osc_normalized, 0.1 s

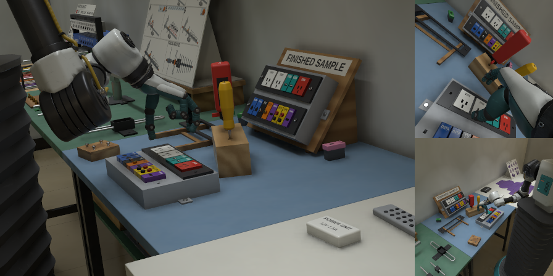R 289 -392 96, 0 0 -100, 50 -87 0, 77, tips 15 1 124, 24 93 125, 6 93 125, -10 40 65, -21 39 59. Base. Camera -1176 -692 455, 96 15 -25, 12 -99 -10

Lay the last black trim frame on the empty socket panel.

[0.178, 0.037, -0.002, 0.000, 0.000, 0.000, -0.60, 0.000, 0.000, 0.000, 0.000, 0.000, 0.000, 0.000, 0.000, 0.000, 0.000, 0.000, 0.009, 0.000, 0.000, 0.000, 0.000, 0.000, 0.000]
